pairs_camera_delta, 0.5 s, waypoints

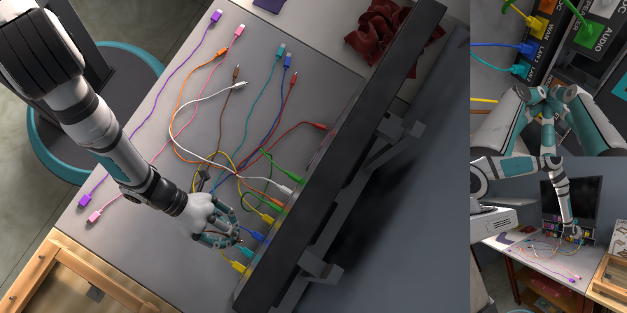R -5 180 1125, 76 50 41, 15 49 -86, 3, tips 0 -12 147, 6 -4 143, 3 6 142, -7 7 145, -17 1 144. Base. Camera 1274, 1 -22 -98

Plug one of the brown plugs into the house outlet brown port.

position x=+10 y=+4 z=-3 rotation rx=-6.6 ry=-6.4 rz=+8.3 grip=+8 thumb thumb_x=+1 thumb_y=+23 thumb_z=-16 index index_x=-20 index_y=+8 index_z=-18 middle middle_x=-11 middle_y=-17 middle_z=-15 ring ring_x=+16 ring_y=-20 ring_z=-19 little little_x=+25 little_y=-8 little_z=-14 | base forward=+0 left=+0 turn_left=+0.0
